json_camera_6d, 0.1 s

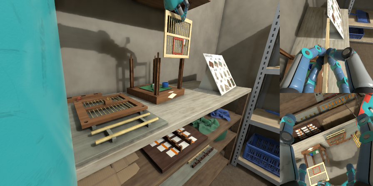R 354 -51 -111, -48 62 62, -71 -69 14, 126, tips 0 -73 123, 72 0 123, 0 72 123, -72 0 123. L 200 -355 523, 63 38 68, 76 -48 -44, 4, tips 0 8 122, 9 0 122, 0 -9 122, -8 0 122. Base. Head 55 16. Camera 215, 0 -96 -28
{"right": {"position": [0.354, -0.051, -0.111], "rotation": [-0.516, 0.371, -0.772, -0.710, -0.689, 0.144], "gripper": 0.126, "thumb": [0.000, -0.073, 0.123], "index": [0.072, 0.000, 0.123], "middle": [0.000, 0.072, 0.123], "ring": [-0.072, 0.000, 0.123]}, "left": {"position": [0.200, -0.355, 0.523], "rotation": [-0.161, -0.790, 0.591, 0.758, -0.482, -0.439], "gripper": 0.004, "thumb": [0.000, 0.008, 0.122], "index": [0.009, 0.000, 0.122], "middle": [0.000, -0.009, 0.122], "ring": [-0.008, 0.000, 0.122]}, "base": [0.000, 0.000, 0.000], "head": [0.960, 0.281]}

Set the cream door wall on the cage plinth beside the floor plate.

{"right": {"position": [0.354, -0.051, -0.112], "rotation": [-0.516, 0.371, -0.772, -0.710, -0.689, 0.143], "gripper": 0.126, "thumb": [0.000, -0.073, 0.123], "index": [0.072, 0.000, 0.123], "middle": [0.000, 0.072, 0.123], "ring": [-0.072, 0.000, 0.123]}, "left": {"position": [0.199, -0.364, 0.535], "rotation": [-0.185, -0.799, 0.572, 0.772, -0.478, -0.419], "gripper": 0.000, "thumb": [0.001, -0.015, 0.105], "index": [-0.027, 0.000, 0.088], "middle": [0.002, 0.026, 0.089], "ring": [0.026, 0.000, 0.091]}, "base": [0.000, 0.000, 0.000], "head": [0.960, 0.281]}
